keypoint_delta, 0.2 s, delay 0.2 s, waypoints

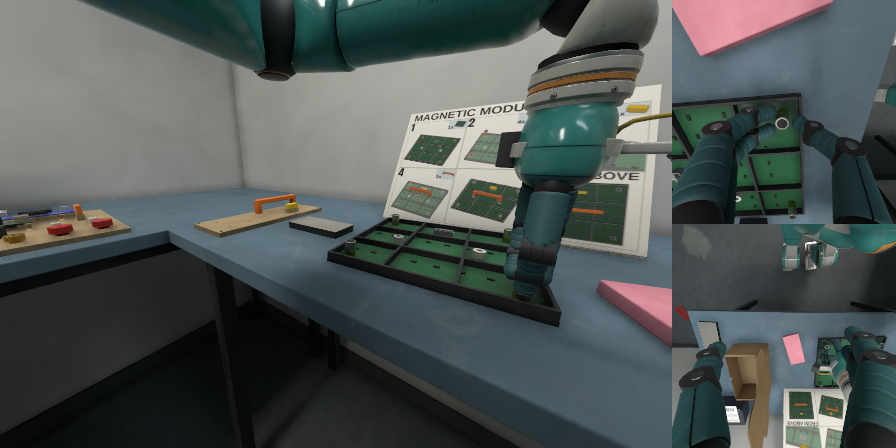R 232 -144 -9, 0 100 0, -84 0 54, 126, tips 0 -75 146, 12 74 147, -12 74 147. L 187 107 198, 0 100 0, -66 0 -75, 17, tips 0 18 145, 12 -16 146, -12 -17 146. Base. Head 33 16. Camera 941, 0 27 96, 100 0 0

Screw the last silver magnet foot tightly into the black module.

R500500500 L501500500515500487485500513t500501500i500498501m500500500 B500500500 E499500
